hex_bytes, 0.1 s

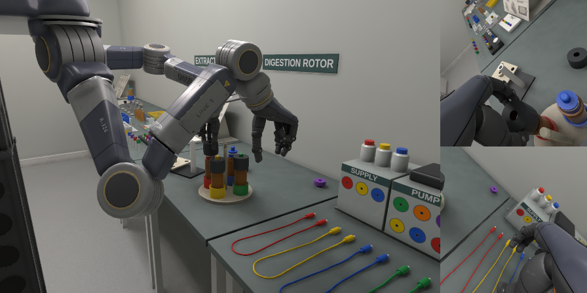R 113 213 654, 0 100 0, 78 0 62, 57, tips 15 10 124, 24 83 125, 6 83 125, -10 40 66, -21 39 60. L -36 292 1000, 0 100 1, 38 1 -93, 44, tips 16 -17 124, 24 -77 125, 6 -76 125, -10 -43 56, -22 -42 51. Base. Camera 1245, 0 29 96, 100 1 0

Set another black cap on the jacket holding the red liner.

80080080080080080067C800800800800800800800800800800800800800800800804800852800800800B20800800800800800800800800800800800800800800800800800800
